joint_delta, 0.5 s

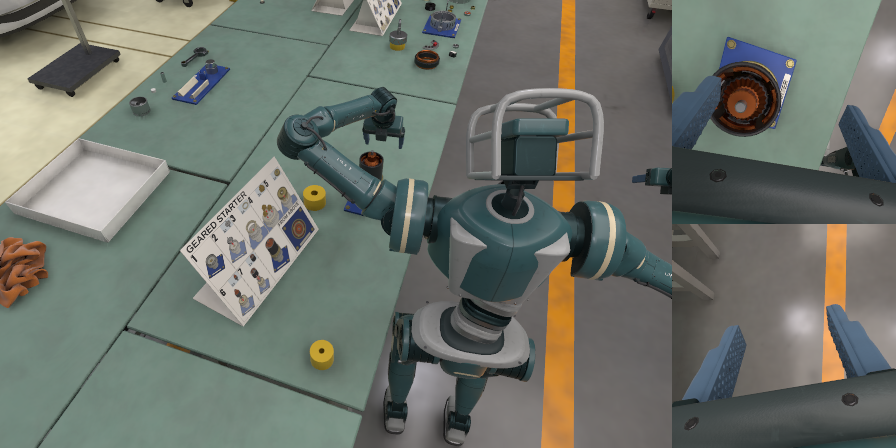R joints -15 63 46 116 -106 83 3, 419 -487 253, 68 6 -73, 8 -100 0, 66. L joints -22 119 30 119 -76 64 40, 437 305 269, 35 -5 -94, -7 -100 3, 96. Torso joints 386. Base. Camera -698 253 1171, 65 12 -75, 18 -98 0

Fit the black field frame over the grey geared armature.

L473526581546472387461500
